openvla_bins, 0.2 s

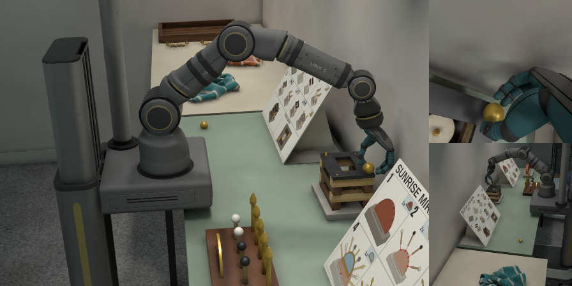R 392 55 1520, -30 82 49, 90 41 -14, 34, tips 13 16 104, 18 63 105, 3 63 105. Base. Camera 836, -3 -91 -42

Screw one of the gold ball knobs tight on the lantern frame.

127 127 129 126 56 97 109 128 128 128 128 128 128 128 128 128 128 128 128
